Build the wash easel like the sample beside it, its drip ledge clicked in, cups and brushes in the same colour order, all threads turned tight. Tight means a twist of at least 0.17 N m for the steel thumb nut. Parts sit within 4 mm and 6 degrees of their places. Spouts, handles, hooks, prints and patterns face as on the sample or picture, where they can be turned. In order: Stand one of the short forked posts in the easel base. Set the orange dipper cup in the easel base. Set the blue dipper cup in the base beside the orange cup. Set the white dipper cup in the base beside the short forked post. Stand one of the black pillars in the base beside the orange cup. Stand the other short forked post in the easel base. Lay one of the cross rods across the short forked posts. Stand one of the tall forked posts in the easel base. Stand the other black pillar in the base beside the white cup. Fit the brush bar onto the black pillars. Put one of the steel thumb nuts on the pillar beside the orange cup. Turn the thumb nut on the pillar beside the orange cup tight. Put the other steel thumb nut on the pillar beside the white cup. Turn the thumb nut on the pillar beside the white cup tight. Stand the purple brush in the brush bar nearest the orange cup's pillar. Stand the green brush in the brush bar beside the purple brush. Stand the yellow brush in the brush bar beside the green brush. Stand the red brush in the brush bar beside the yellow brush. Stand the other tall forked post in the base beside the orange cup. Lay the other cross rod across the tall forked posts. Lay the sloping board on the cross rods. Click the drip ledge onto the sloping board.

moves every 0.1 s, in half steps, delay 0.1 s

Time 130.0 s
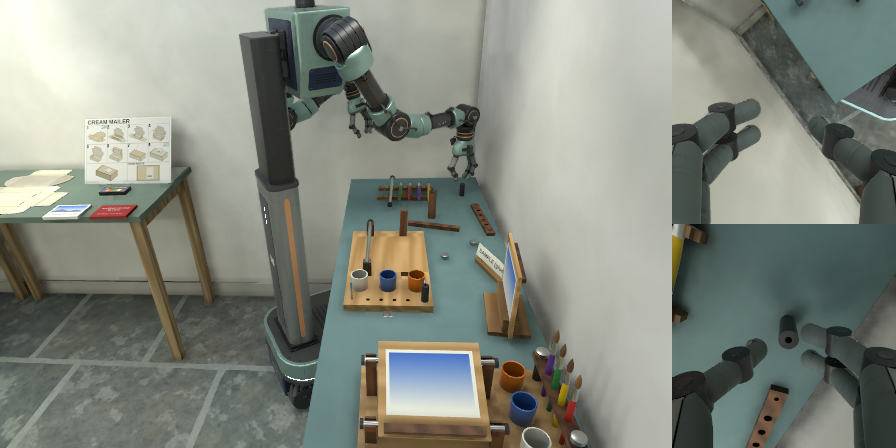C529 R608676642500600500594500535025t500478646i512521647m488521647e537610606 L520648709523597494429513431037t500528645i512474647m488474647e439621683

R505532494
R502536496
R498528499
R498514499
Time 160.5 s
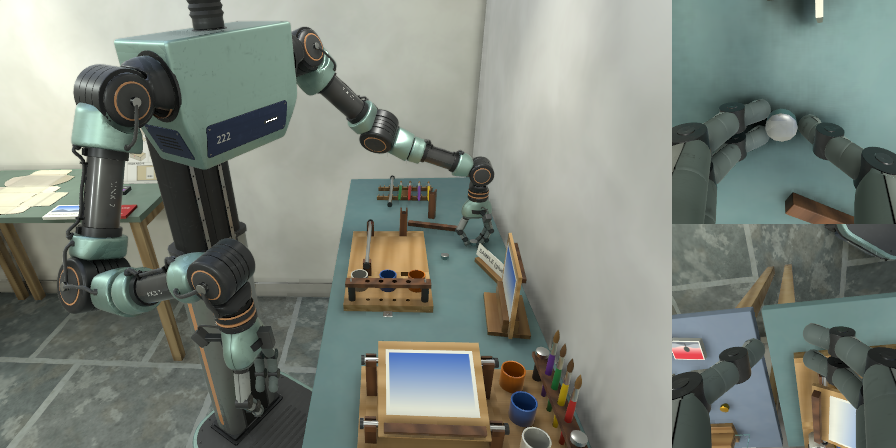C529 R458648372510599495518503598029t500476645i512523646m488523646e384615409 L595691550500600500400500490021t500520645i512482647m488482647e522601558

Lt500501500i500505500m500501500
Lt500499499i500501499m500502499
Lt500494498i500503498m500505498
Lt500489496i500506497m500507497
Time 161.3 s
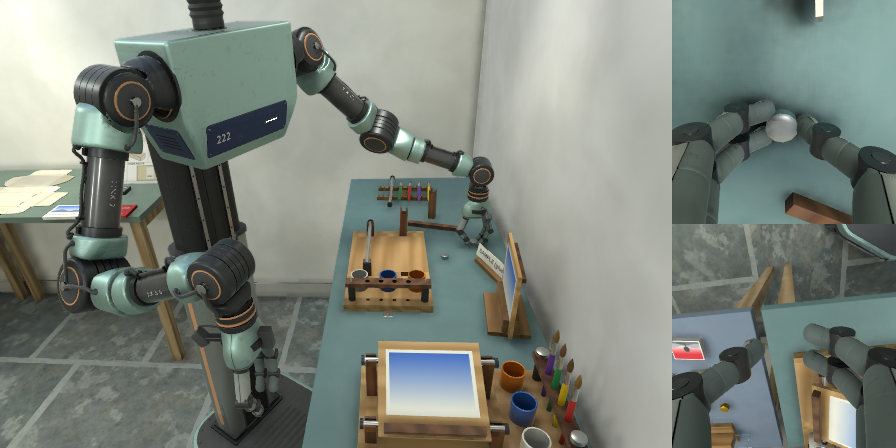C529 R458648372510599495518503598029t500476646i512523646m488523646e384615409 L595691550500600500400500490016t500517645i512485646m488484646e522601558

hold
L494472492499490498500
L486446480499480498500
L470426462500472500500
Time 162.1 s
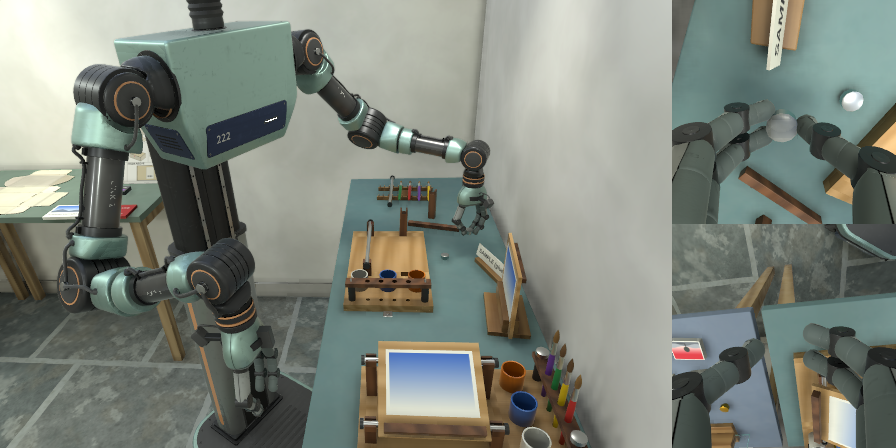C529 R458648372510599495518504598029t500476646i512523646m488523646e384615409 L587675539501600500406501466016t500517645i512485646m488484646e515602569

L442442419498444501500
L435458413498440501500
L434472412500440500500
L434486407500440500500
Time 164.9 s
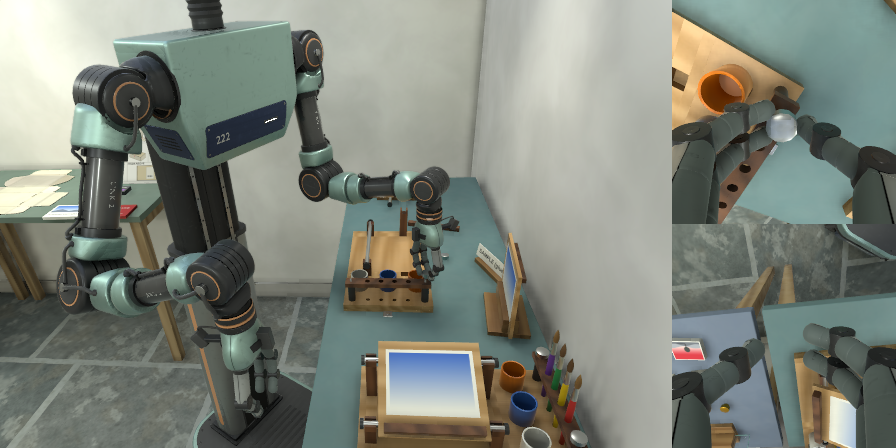C529 R458648372510599495518503598029t500476646i512523646m488523646e384615409 L544668478501600498535497407016t500517645i512485646m488484646e481622526

L495500503493500497500
L495502503496500498500
hold
hold
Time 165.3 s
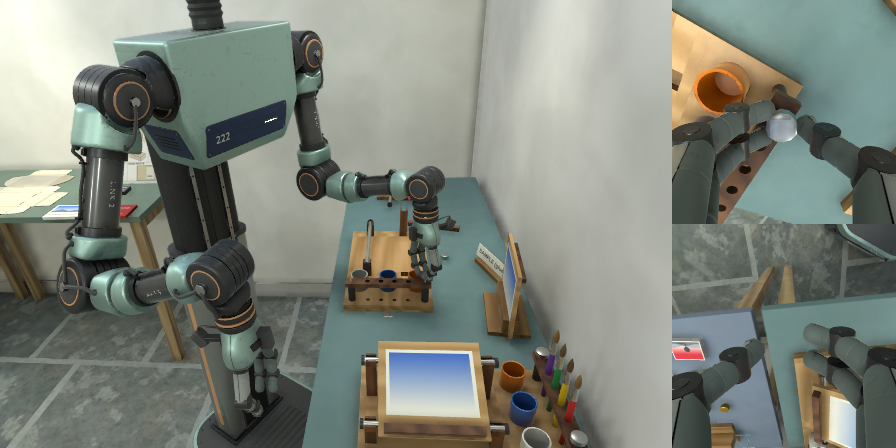C529 R457648372510599495518503598029t500476646i512523646m488523646e384615409 L544668478503600494535493407016t500517645i512485646m488484646e479622529

L500500500
L501502502
L501504502
L500506503
L498508501
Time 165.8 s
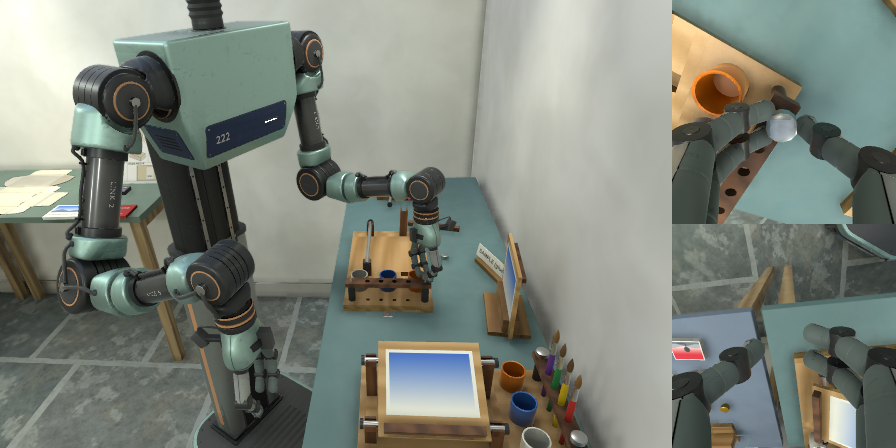C529 R458648372510599495518503598029t500476646i512523646m488523646e384615409 L544669478503600494535493407016t500517645i512485646m488484646e479622529

L498508501
hold
hold
hold
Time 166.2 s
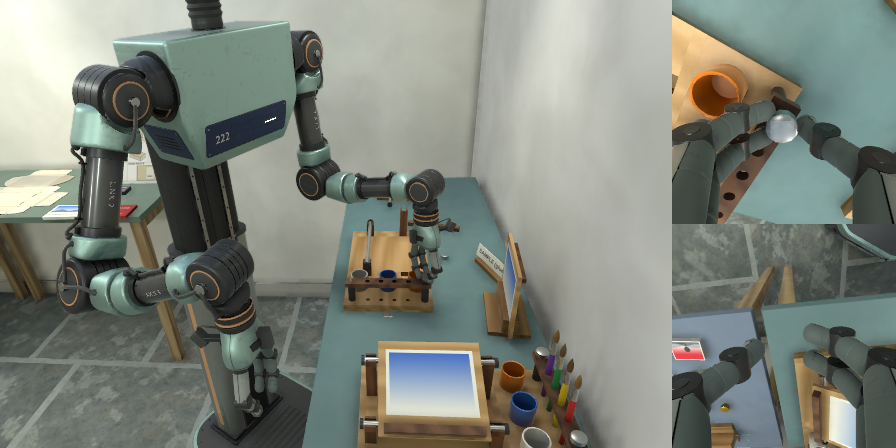C529 R457648372510599495518503598029t500476646i512523646m488523646e384615409 L544670478503600494535493407015t500517645i512485646m488485646e479622529

L500504503500506500500
L500506503500518500500
L500506503500556500500
L500506503500594500500t500490497m500506499
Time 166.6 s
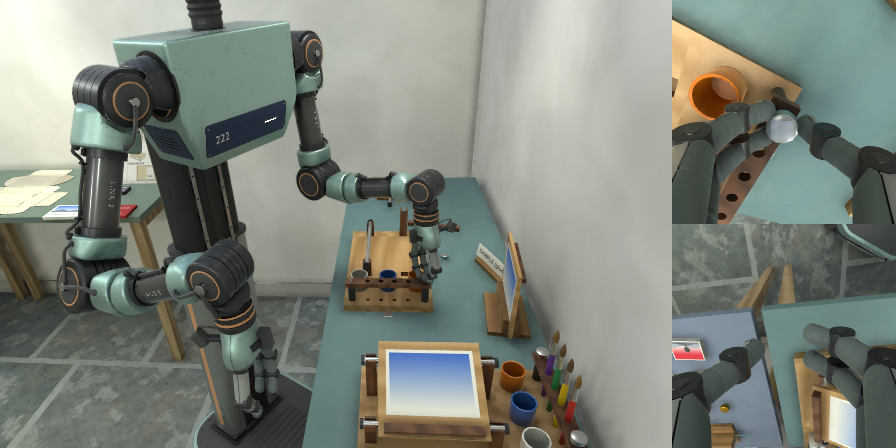C529 R457648372510599495518503598029t500476646i512523646m488523646e384615409 L544670478503600494530493405015t500517645i512485646m488485646e479622529

L500504503501618502500
L500504503501622502500
L498506501502620499500
L497504502502622499500
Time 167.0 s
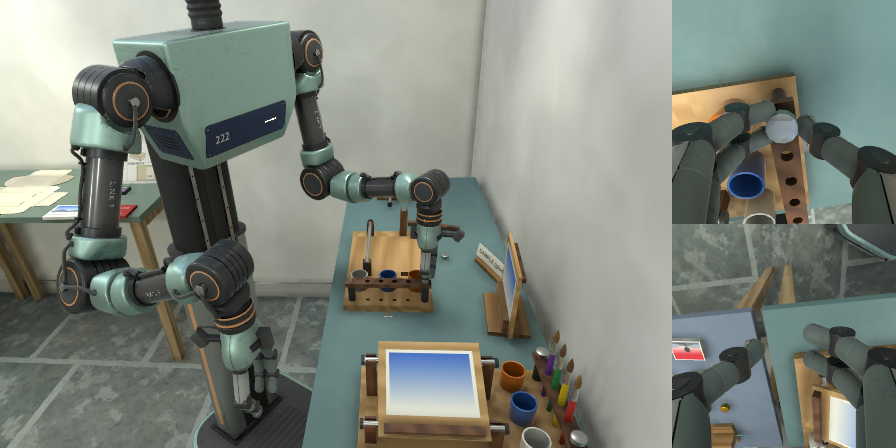C529 R457648372510599495518503598029t500476646i512523646m488523646e384615409 L544670478498600494460494408015t500517645i512485646m488485646e482622529

L501500502502622499500
L501500502500624500500
L501500502499620498500
L501500502499622498500
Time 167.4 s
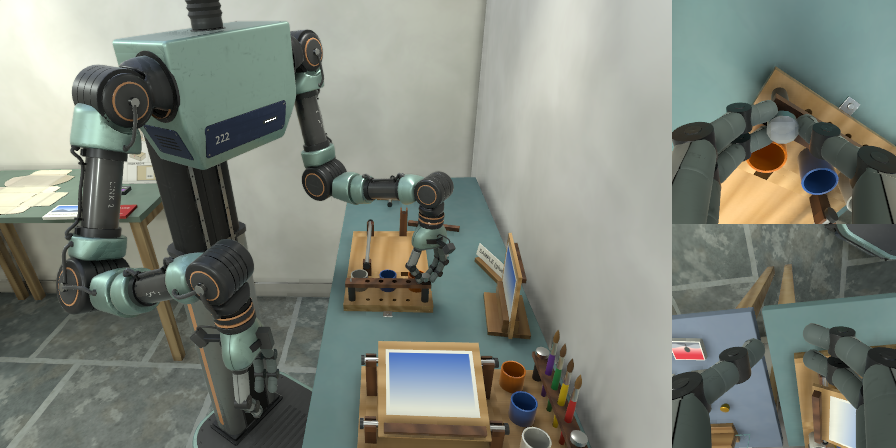C529 R457648372510599495518503598029t500476646i512523646m488523646e384615409 L543671478495600499405495469015t500518645i512487646m488485646e483622526

L501500502499620498500
L502500503499620498500
L502500503499620498500
L504500502499620498500
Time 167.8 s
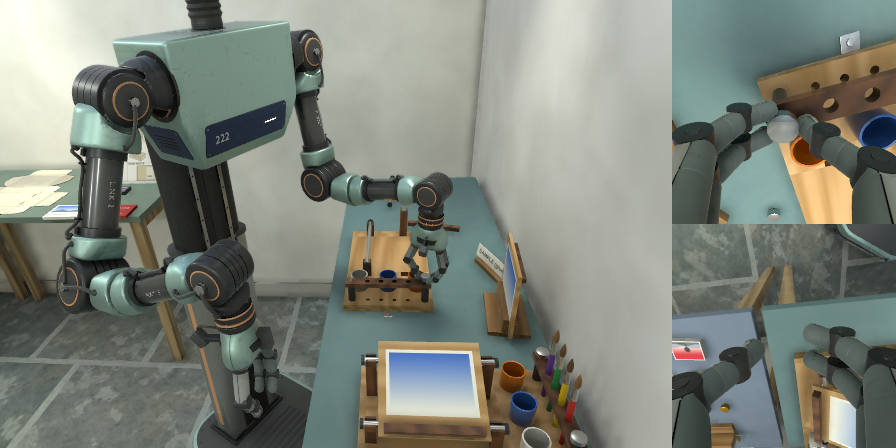C529 R457648372510599495518503598029t500476646i512523646m488523646e384615409 L543671478496600502414496551015t500518645i512487646m488485646e482621525

L504500502499622498500
L504500502497620500500
L504500502497622500500
L506500501497620500500
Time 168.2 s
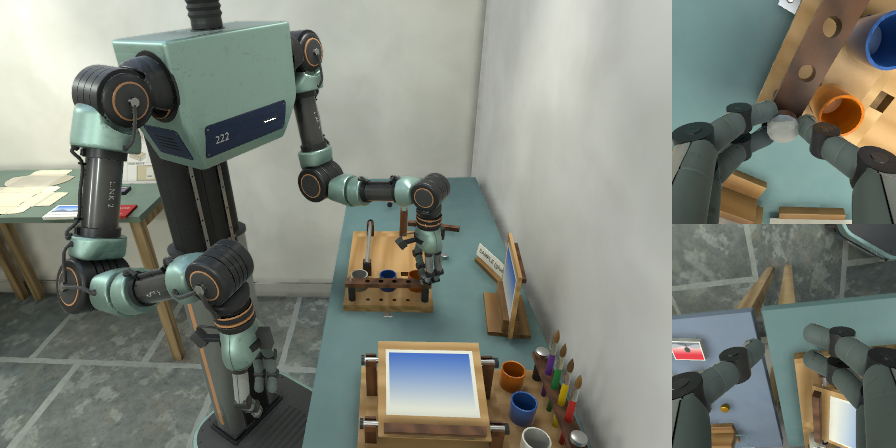C529 R457648372510599495518503598029t500476646i512523646m488523646e384615409 L543671478499600503482497598015t500518645i512487646m488486646e481622524

L504500499497618500500
L504500499497618500500
L504500499497620500500
L506500498498622501500
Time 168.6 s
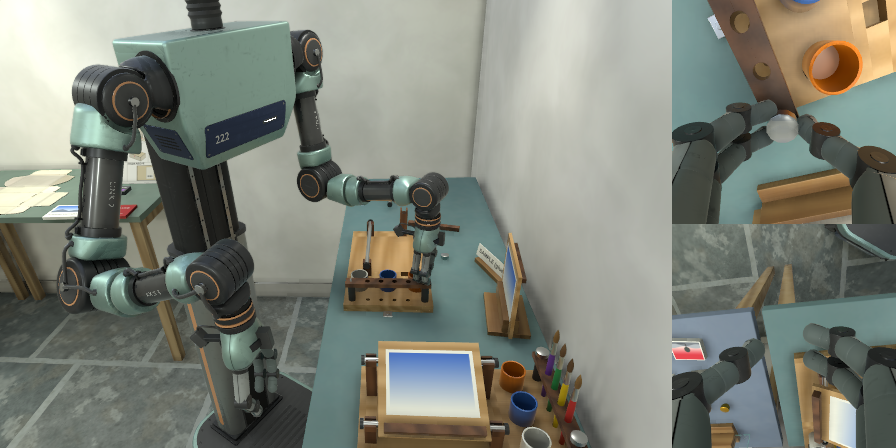C529 R457648372510599495518503598029t500476646i512523646m488523646e384615409 L544671479501600502560498580015t500517645i512486646m488485646e480622525

L505500497498620501500
L503500498498620501500
L502500496498620501500
L502500496498616501500
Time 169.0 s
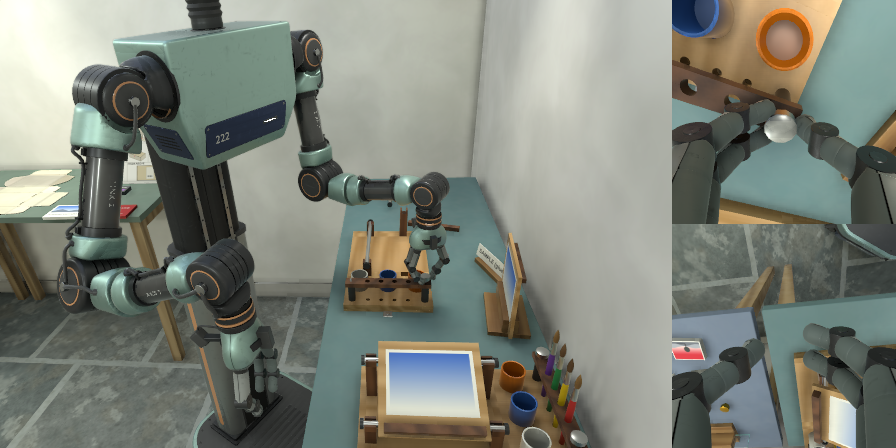C529 R457648372510599495518503598029t500476646i512523646m488523646e384615409 L544671479500600500600500509014t500516645i512485646m488484647e481622526

L500494497500574500500
L499488498
L499488498499506498500i500508497m500509497
hold
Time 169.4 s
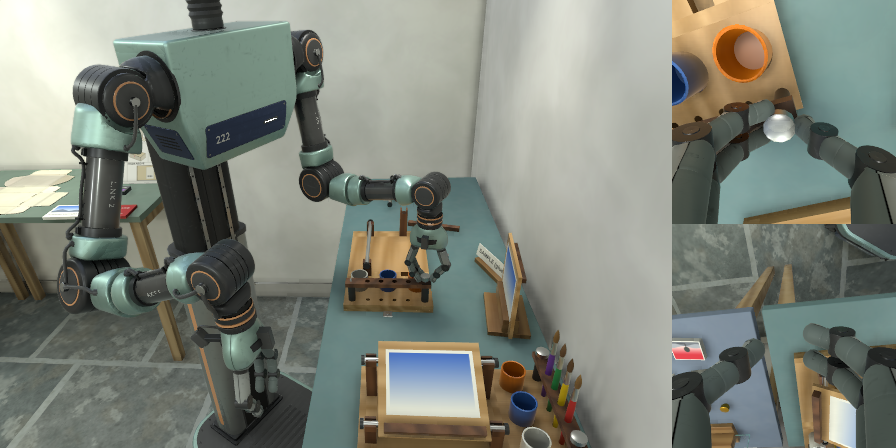C529 R458648372510599495518503598029t500476646i512523646m488523646e384615409 L544671478500600501589501455015t500516645i512484647m488483647e481622525

hold
Lt500494497i500507497m500507497
L499492498500496500500t500498499i500502499m500502499
L499492498500492500500t500501500i500499500m500499500
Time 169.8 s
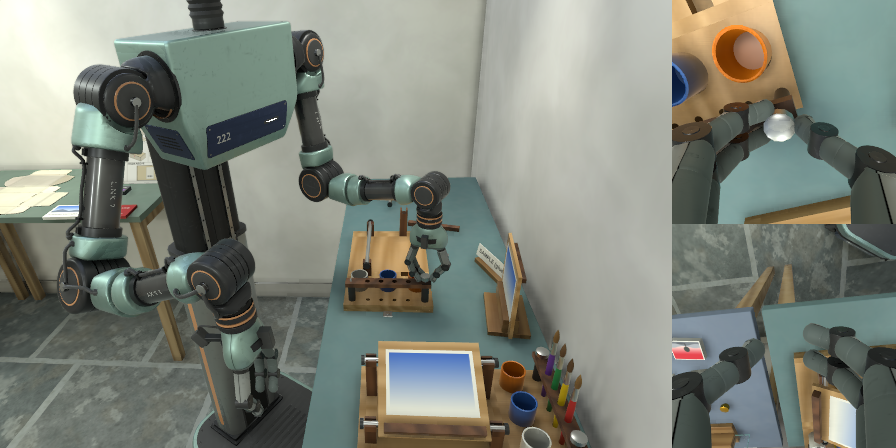C529 R458648372510599495518503598029t500476646i512523646m488523646e384615409 L544670478500600500589500455015t500516645i512484647m488483647e481622525

L499492498500486500500t500502500i500498500m500498500
L499492498500472500500t500503500i500497500m500497500
L500494500500452500500t500504500i500496500m500496500
L498496501500420500500i500497499m500497499
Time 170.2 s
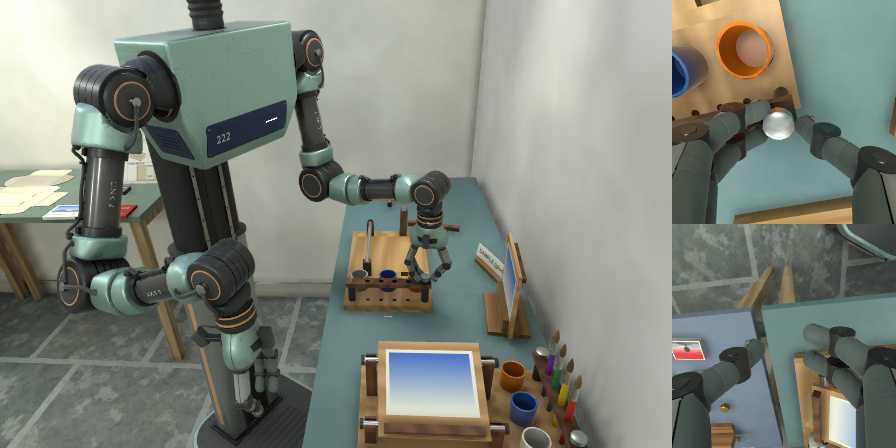C529 R458648372510599495518503598029t500476646i512523646m488523646e384615409 L544670478500600501594500465021t500518645i512481647m488480648e481622525

L498498504500390500500
L498500504500378500500
L499500506500376500500
L499500506500374500500t500501500m500501500
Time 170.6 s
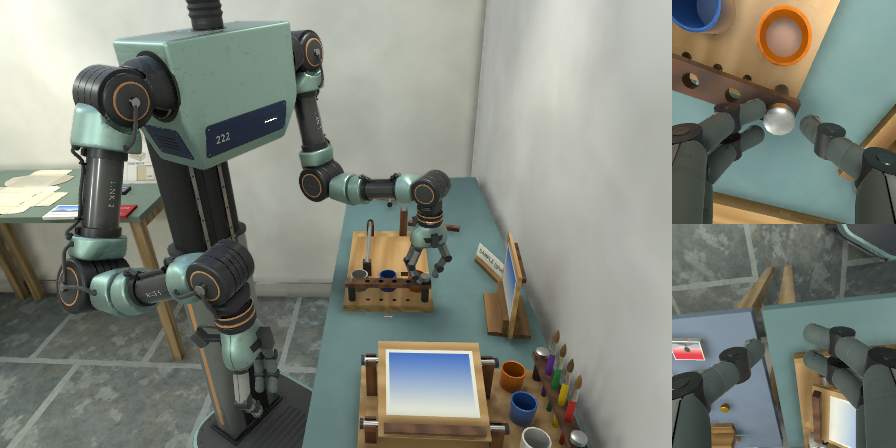C529 R457648372510599495518503598029t500476646i512523646m488523646e384615409 L544669478500600500595500530027t500521645i512478647m488477647e481622525

L498500504500374500500
L498500504500374500500
L497500502500376500500t500501500
L497500502500376500500
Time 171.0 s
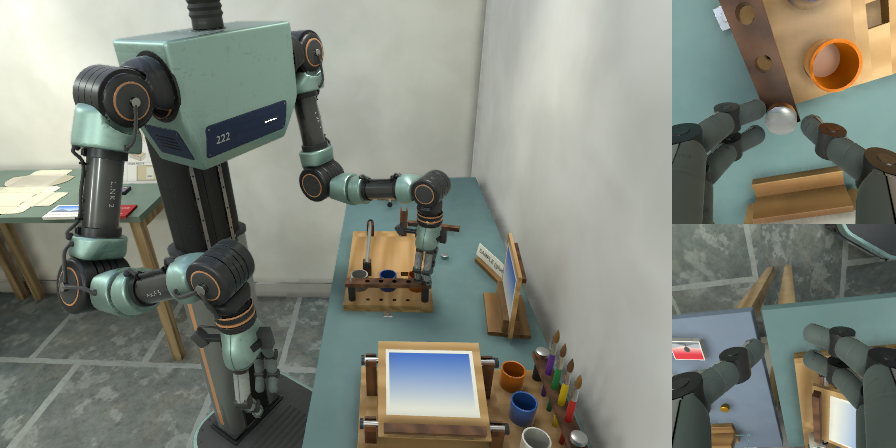C529 R458648372510599495518503598029t500476646i512523646m488523646e384615409 L544670479500600500537500593027t500522645i512478646m488478647e481622526

L497498502500376500500
L497498502500376500500
L497498502500374500500
L496500501500376500500
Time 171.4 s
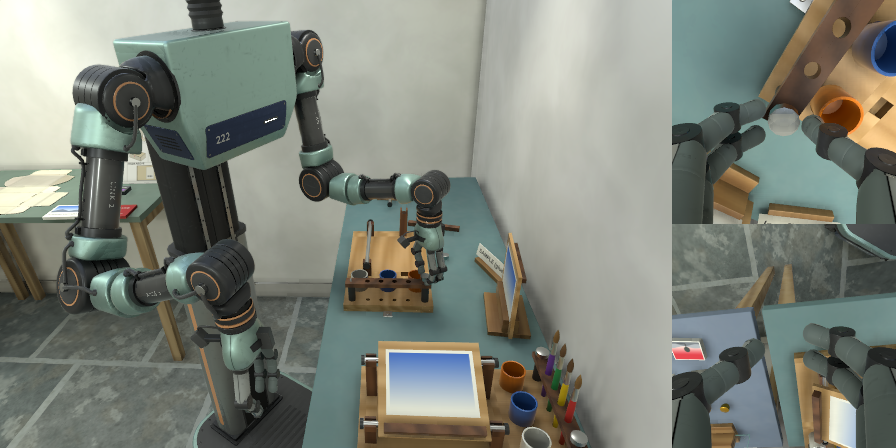C529 R458648372510599495518503598029t500476646i512523646m488523646e384615409 L544670479500600500452499588028t500523645i512478646m488478647e481622526

L497500500499376498500
L497500500500374500500
L499498498500376500500
L500498500500376500500
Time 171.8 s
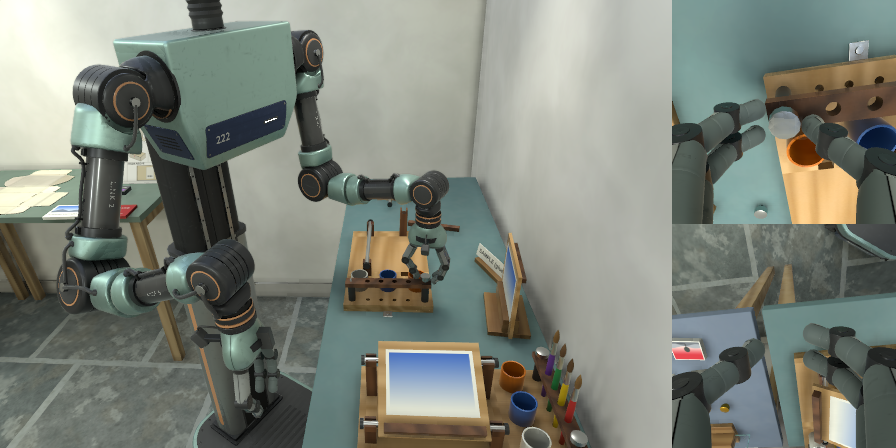C529 R457648372510599495518503598029t500476646i512523646m488523646e384615409 L543670478500600500402500520028t500523645i512478646m488478647e480622526

L500498500502374499500
L500500500500374500500
L500498500500376500500
L501498502500376500500
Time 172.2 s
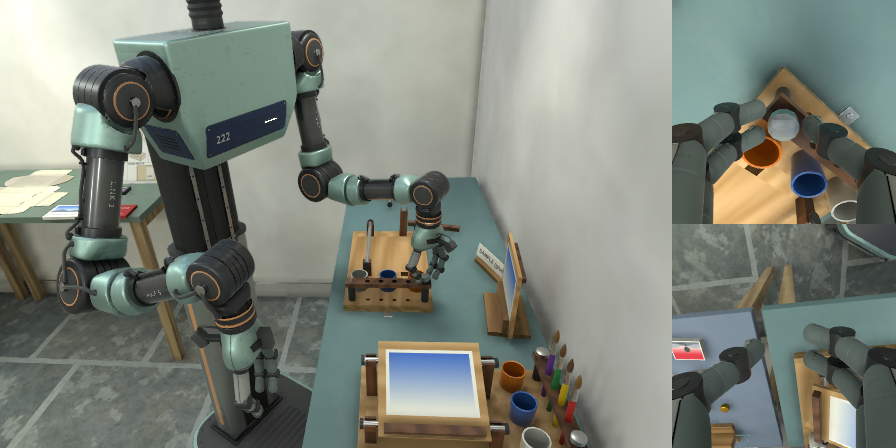C529 R458648372510599495518503598029t500476646i512523646m488523646e384615409 L544670478500600500416500446028t500523645i512478646m488478647e480622525

L501498502500376500500
L501500502500376500500
L501500502502374499500
L501500502502374499500
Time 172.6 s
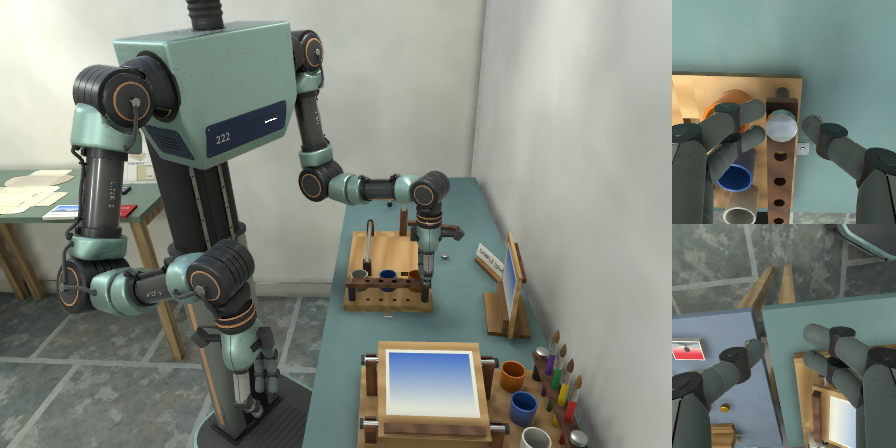C529 R458648372510599495518503598029t500476646i512523646m488523646e384615409 L544670478500600500497500400028t500523645i512478646m488478647e481622525

L501500502500382500500
L500498503500422500500
L500498503
L498498501500494500500
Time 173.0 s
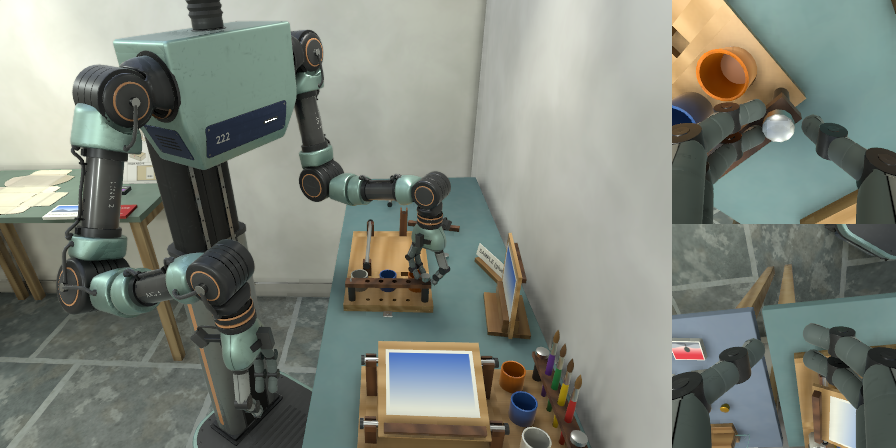C529 R457648372510599495518503598029t500476646i512523646m488523646e384615409 L544670478500600500564500423028t500523645i512478646m488478647e481622525

hold
hold
L498500501500502500500t500497500i500504500m500505500
L500500503500508500500t500496500i500505500
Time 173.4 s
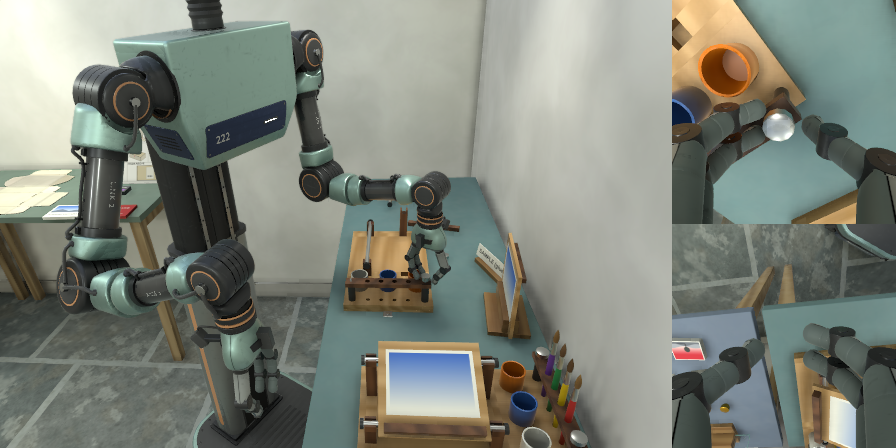C529 R457648372510599495518503598029t500476646i512523646m488523646e384615409 L544670478500600500569500427028t500523645i512478646m488478647e481622525

L500498503500522500500t500497499i500503499m500503499
L498498501499540498500t500488495i500509497m500510496
L498498501499572498500t500479491i500516494m500517493
L498498501500600500500t500480490i500517493m500518492
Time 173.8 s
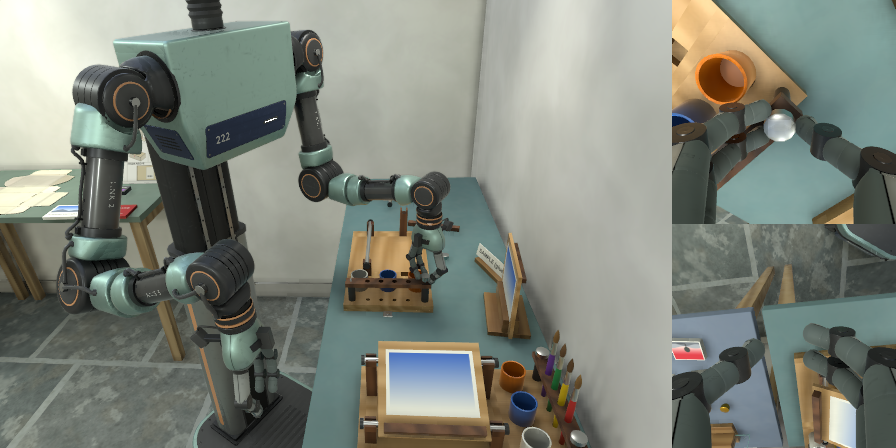C529 R457648372510599495518503598029t500476646i512523646m488523646e384615409 L544671478500600500552500415016t500516643i512483646m488483646e481622525

L498496501500614500500t500485494i500514495m500515495
L500496503500618500500t500489496i500509497m500511496
L500496503500620500500
L500496503500620500500t500487495i500510497m500512496
